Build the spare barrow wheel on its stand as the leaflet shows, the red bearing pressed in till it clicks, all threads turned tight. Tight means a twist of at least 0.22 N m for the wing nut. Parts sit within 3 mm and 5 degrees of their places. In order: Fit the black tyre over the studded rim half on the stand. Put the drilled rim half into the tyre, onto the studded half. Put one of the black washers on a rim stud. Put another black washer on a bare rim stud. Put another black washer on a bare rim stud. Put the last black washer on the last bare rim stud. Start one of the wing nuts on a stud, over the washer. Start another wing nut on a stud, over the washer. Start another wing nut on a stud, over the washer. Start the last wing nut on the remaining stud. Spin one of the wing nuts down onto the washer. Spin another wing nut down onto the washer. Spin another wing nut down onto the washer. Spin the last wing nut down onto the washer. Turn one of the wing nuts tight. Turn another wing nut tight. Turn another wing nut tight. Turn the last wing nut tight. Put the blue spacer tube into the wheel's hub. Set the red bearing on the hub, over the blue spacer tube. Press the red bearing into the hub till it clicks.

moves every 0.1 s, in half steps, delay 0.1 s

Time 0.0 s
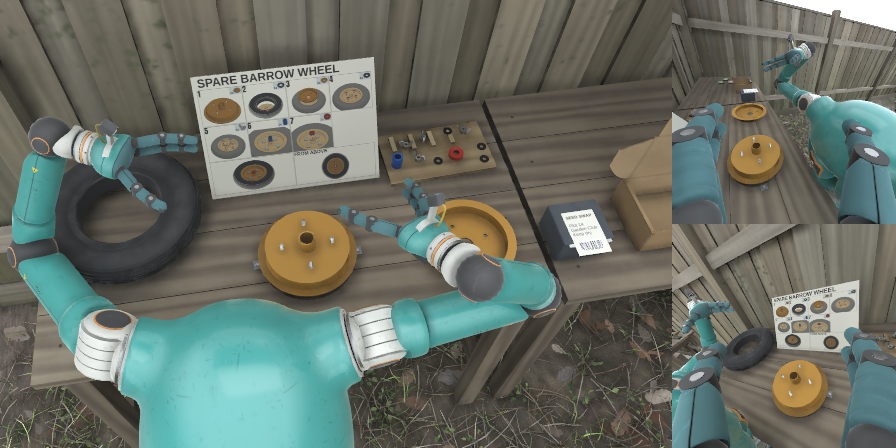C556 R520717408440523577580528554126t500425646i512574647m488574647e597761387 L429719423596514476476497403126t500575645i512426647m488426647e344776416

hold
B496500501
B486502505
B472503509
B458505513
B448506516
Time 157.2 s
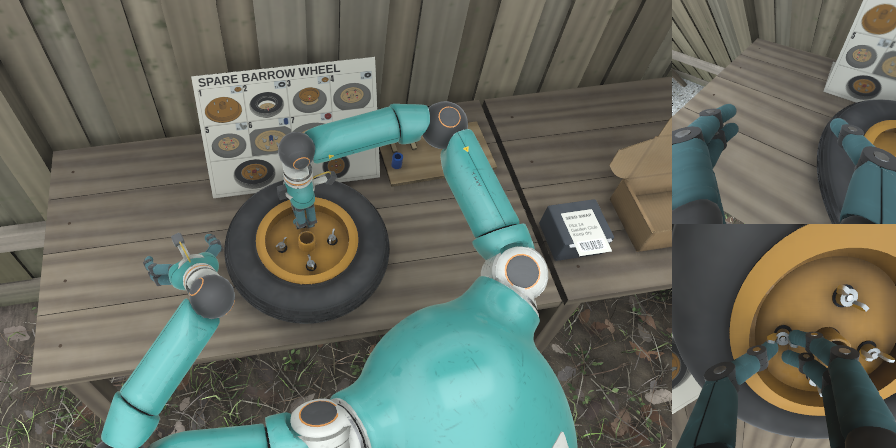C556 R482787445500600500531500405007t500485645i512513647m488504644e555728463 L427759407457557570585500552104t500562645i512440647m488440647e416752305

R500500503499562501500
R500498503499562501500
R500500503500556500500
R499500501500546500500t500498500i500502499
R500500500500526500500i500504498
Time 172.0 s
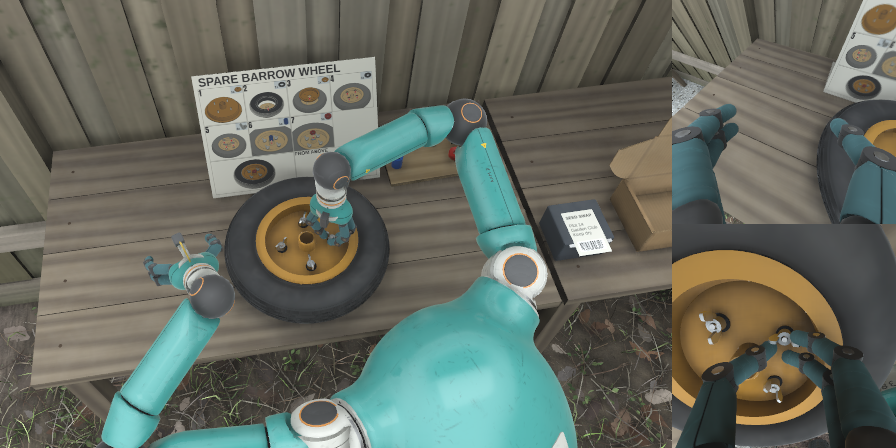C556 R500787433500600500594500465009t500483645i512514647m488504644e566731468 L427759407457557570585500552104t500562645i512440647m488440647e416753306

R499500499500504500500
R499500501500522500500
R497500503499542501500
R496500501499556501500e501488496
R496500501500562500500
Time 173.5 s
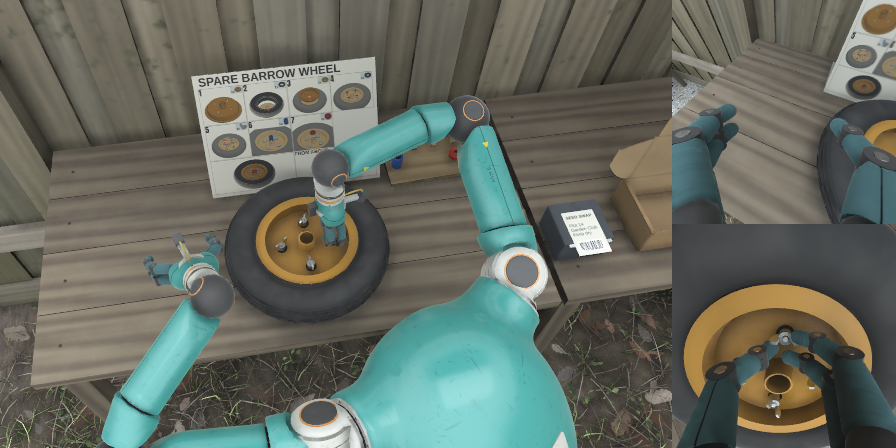C556 R499787434500600500542500409008t500485646i512516647m488504644e566728466 L427759407457557570585500552104t500562645i512440647m488440647e416753306

R500476497500466500500
R497466497500468500500t500498499i500498500
R486476494500446500500i500498500
R472492494500422500500t500498500i500500501
R463500494500408500500
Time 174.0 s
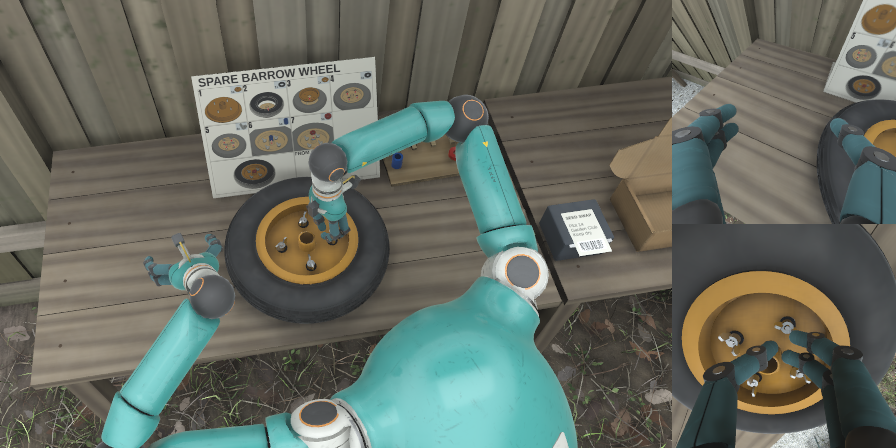C556 R496782433500600500580500439008t500484645i512514646m488504644e563727465 L427759407457557570585500552104t500562645i512440647m488440647e416753305

R460500494500404500500i500501500
R462500493500404500500e462512490
R462500493501404501500
R463500494501402501500
R463500494501402501500
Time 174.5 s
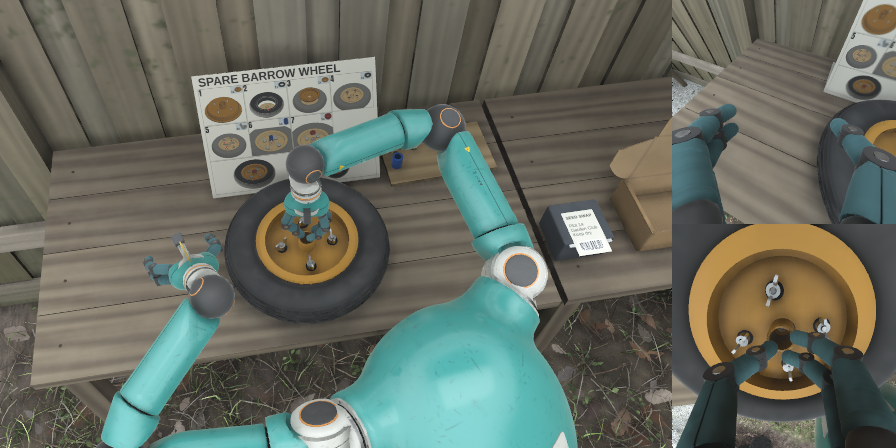C556 R485782432500600500597500525008t500484645i512515647m488504644e552732463 L427759407457557570585500552104t500562645i512440647m488440647e416752305

R462498493500402500500
R462500493500406500500
R469500494501418501500
R475500494501432501500
R483500497500454500500
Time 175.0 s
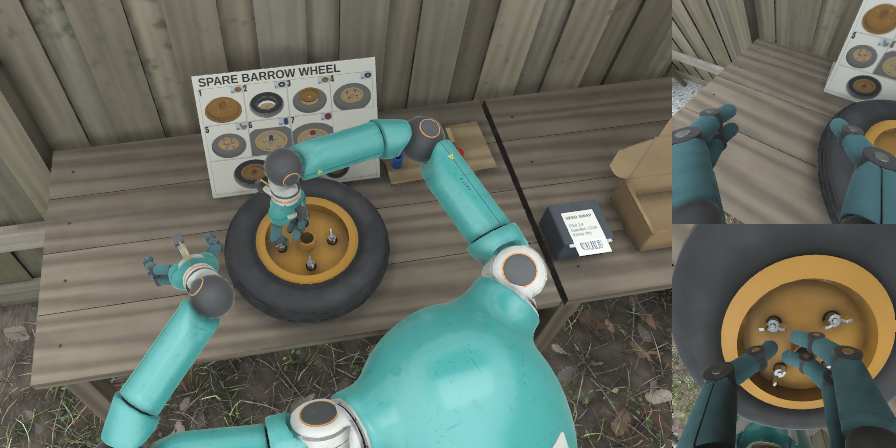C556 R476781430500600500549500587008t500484645i512515647m488504644e543736459 L427759407457557570585500552104t500562645i512440647m488440647e416752305

R490500499500474500500
R494500500500488500500
hold
hold
hold
R497502500501472501500
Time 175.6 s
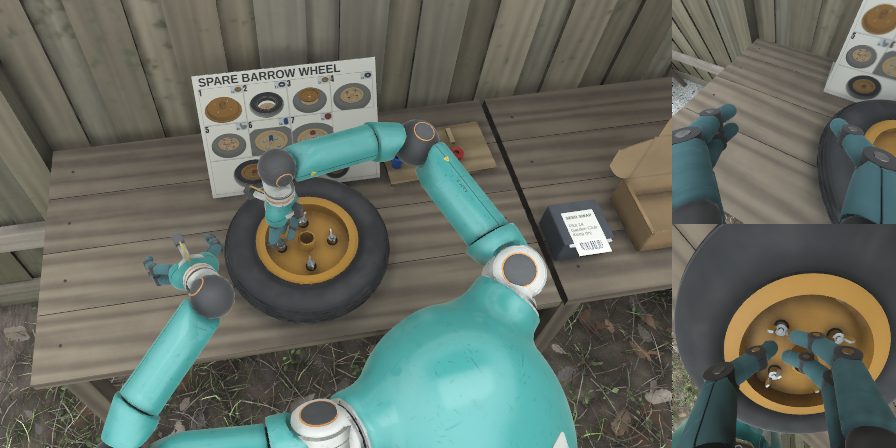C556 R474781430501600500538500592008t500484645i512515647m488504644e542736458 L427759407457557570585500552104t500562645i512440647m488440647e416752305

R493508499501448501500e494502497
R494516497500460500500
R499520499
R500522500
R500520500500504500500
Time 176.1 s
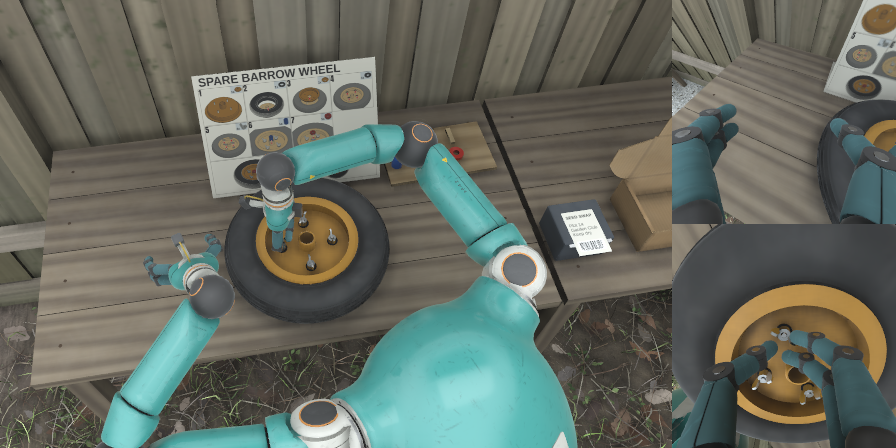C556 R473785429500600500513500599008t500484645i512515647m488504644e541738458 L427759407457557570585500552104t500562645i512440647m488440647e416752305

R500514500500522500500
R499506499500546500500
R499500496500576500500
R497498494500598500500
R496498496500606500500
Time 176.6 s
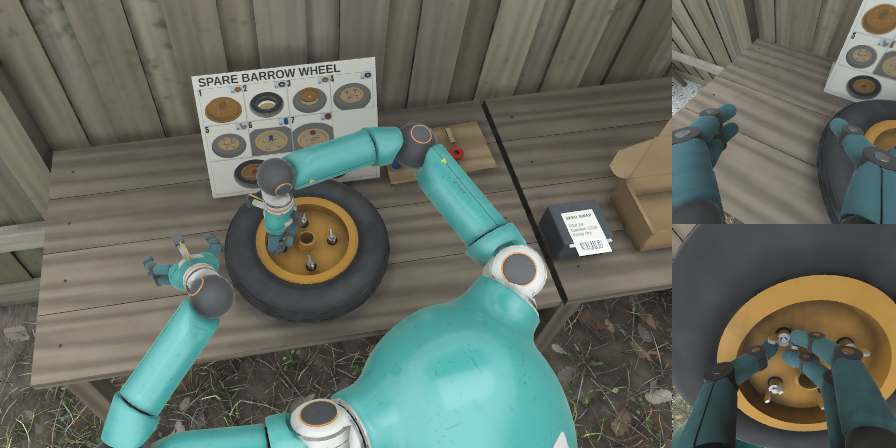C556 R473787429500600500554500584008t500484645i512515647m488504644e541738458 L427759407457557570585500552104t500562645i512440647m488440647e416752305

R494498497499608501500
R494500497499610501500e501484496
R496500499500610500500i500499500
R494498500500610500500i500498500
R494500500499604499500
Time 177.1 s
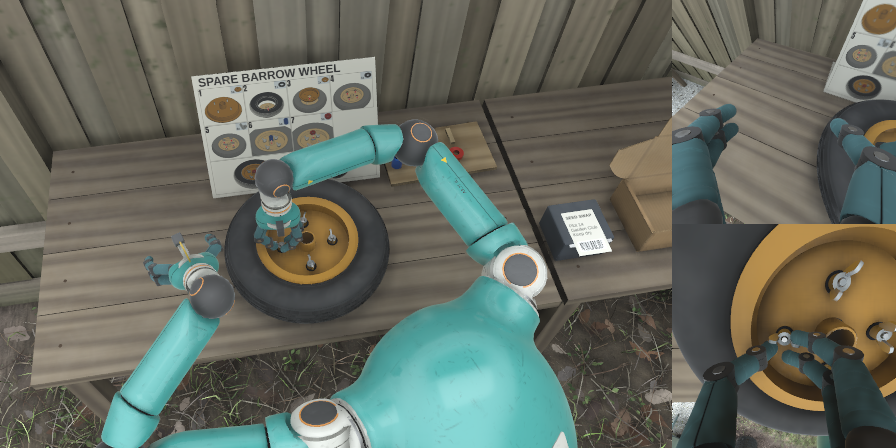C556 R472787428500600500600500499008t500484645i512515647m488504644e541734457 L427759407457557570585500552104t500562645i512440647m488440647e416752305

R497500500500582500500i500497500
R497500500500556500500
R497498500500530500500
Ri500501499
R500500500t500501500i500501498
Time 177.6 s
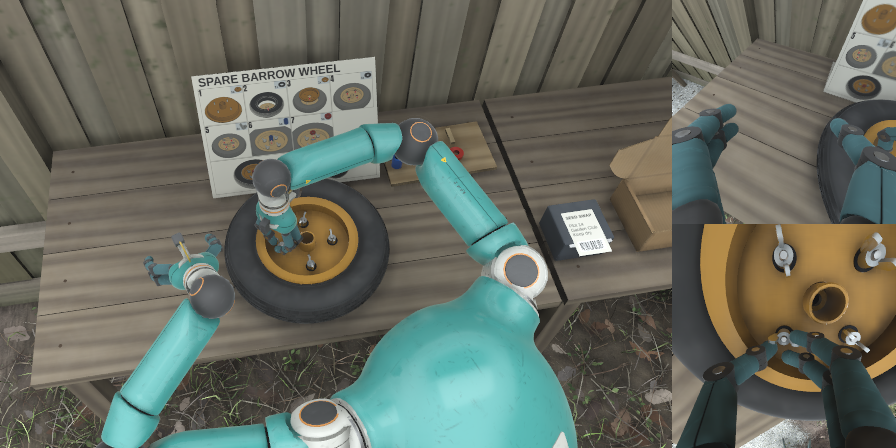C556 R471787428500600500584500446008t500484646i512514647m488504644e540733456 L427759407457557570585500552104t500562645i512440647m488440647e416752305

Ri500501497
R500500500500504500500t500502499
R500498500500522500500i500499498
R501498501500544500500i500498500
R501498501500556500500e503488497
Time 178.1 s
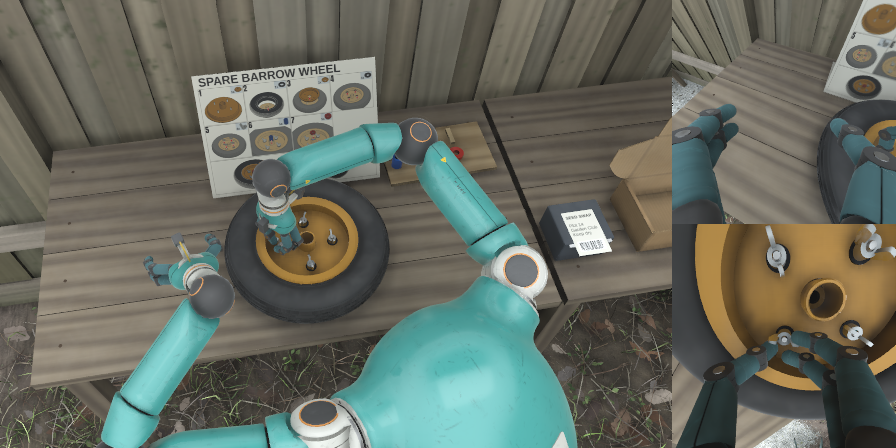C556 R471787429500600500575500434008t500484645i512516645m488504644e541733456 L426759407457557570585500552104t500562645i512440647m488440647e416752305

R500498503499560499500
R500498503499564499500t500501500i500499502
R500498503500564500500i500499503
R500498503500556500500i500499503
R500500503500548500500t500502500
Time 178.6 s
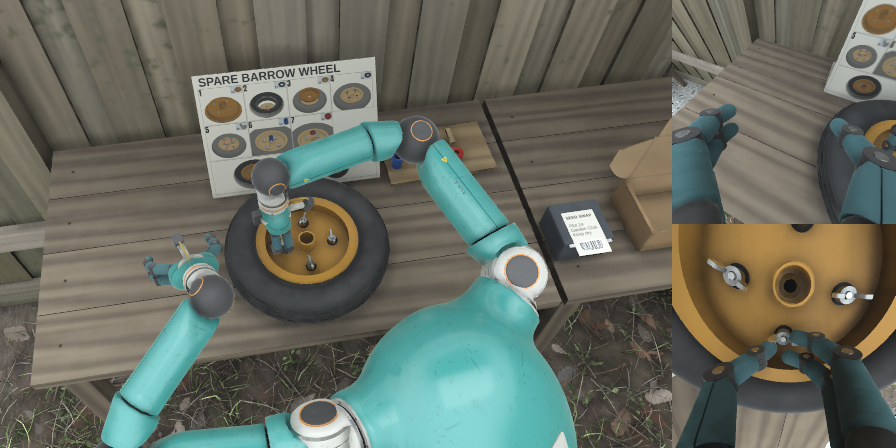C556 R471787429500600500529500404009t500483646i512514648m488504644e541730455 L427759407457557570585500552104t500562645i512440647m488440647e416753305

R500500503500530500500t500504499
Rt500505499i500500499
R501502501
hold
R501500499501500501500t500500499i500500499
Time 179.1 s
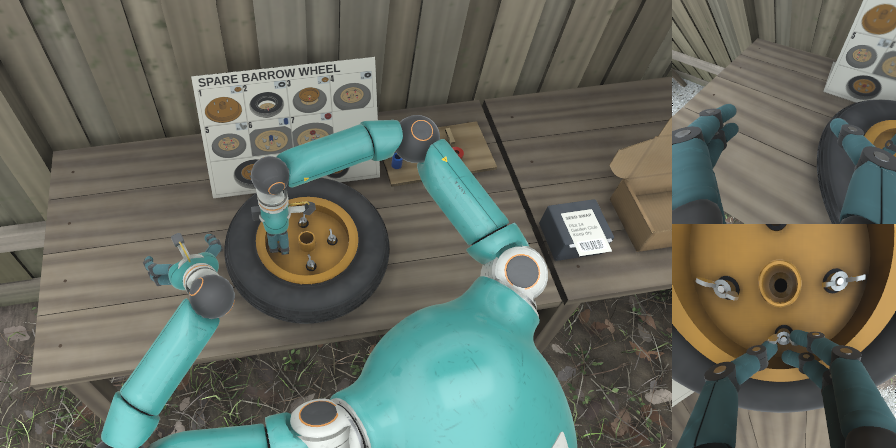C556 R471787429500600500518500402008t500484646i512515648m488504644e541730455 L426759407457557570585500552104t500562645i512440647m488440647e416753305

R501496499501486501500t500499500i500499500
R503490497500470500500t500499500i500500501m500501500
R501478499500468500500t500498500i500502501m500502500
R503464500500474500500t500497500i500504500m500504500e506480494
R510454507t500495500i500505500m500506501
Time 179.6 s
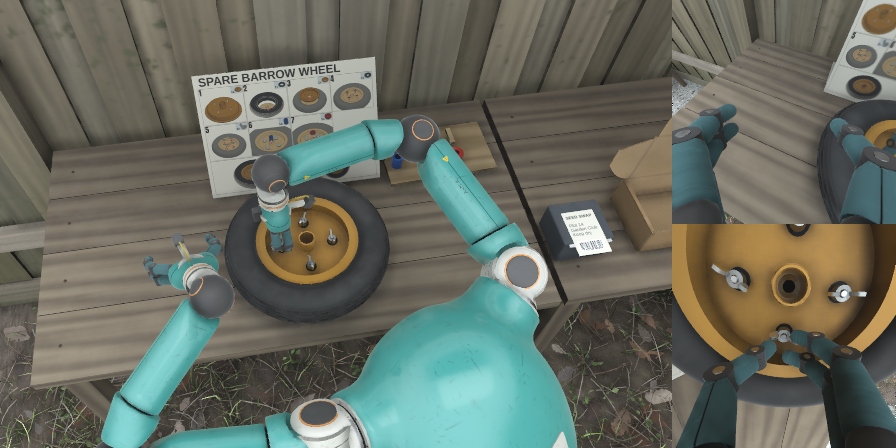C556 R471783429500600500539500408012t500482646i512516648m488506644e541728455 L427759407457557570585500552104t500562645i512440647m488440647e416753305

R523454520500502500500t500489500i500511499m500517502
R552470544500516500500t500490499i500511499m500519502
R581490569500526500500i500508499
R598500583500528500500m500510501
R602502585500530500500t500499500
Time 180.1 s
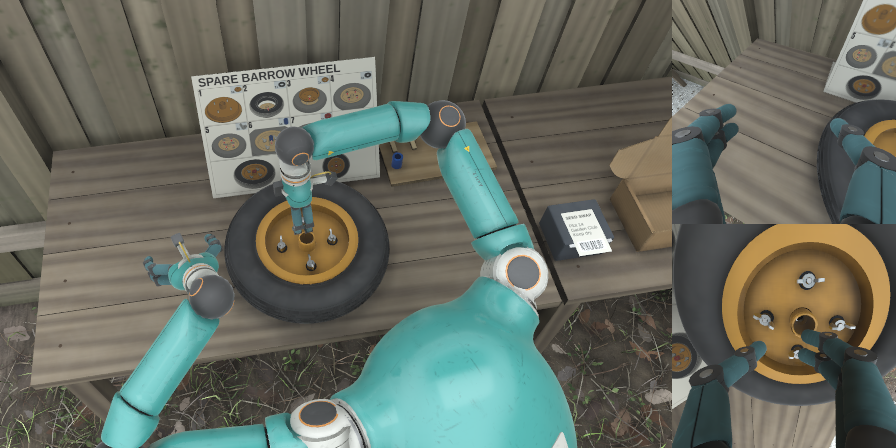C556 R487776443499600500526500403039t500471645i512528647m488525646e559725463 L427759407457557570585500552104t500562645i512440647m488440647e416753305

R600500583500530497500
R598500583500530497500
R596500585499530499500e603504513
R596502588500528500500e600502504
R593506590501528499500
